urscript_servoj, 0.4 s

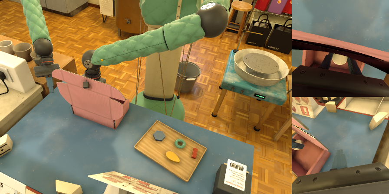R joints 80 88 -109 116 61 -19 18, 661 -532 141, 65 29 -70, 41 -91 0, 0. L joints 92 -7 -115 86 83 -62 82, 667 -327 121, 16 -4 -99, -26 -96 0, 45. Torso joints 795. Camera 1379 -35 888, -71 -4 -71, -11 99 5
servoj([1.3878, 1.5424, -1.9025, 2.0194, 1.0623, -0.3315, 0.3172]) # right
rq_move(255) # right
servoj([1.6027, -0.1256, -2.0157, 1.5021, 1.4408, -1.0901, 1.4270]) # left
rq_move(150) # left
set_torso([0.795])

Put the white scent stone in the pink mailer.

servoj([1.4162, 1.5398, -1.9311, 2.0206, 1.0517, -0.3338, 0.3278]) # right
servoj([1.4855, -0.2216, -2.0602, 1.3557, 1.3831, -1.0513, 1.4238]) # left
rq_move(171) # left
set_torso([0.796])
